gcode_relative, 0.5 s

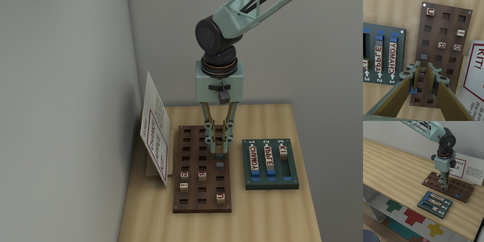R 628 643 964, 0 2 -100, 0 100 2, 19. Base. Camera -441 648 1850, 80 7 -60, 4 -100 -6

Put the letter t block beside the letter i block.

G91 G1 X-8.3 Y-110.6 Z0.2 A0.0 B0.0 C0.0 S11.1
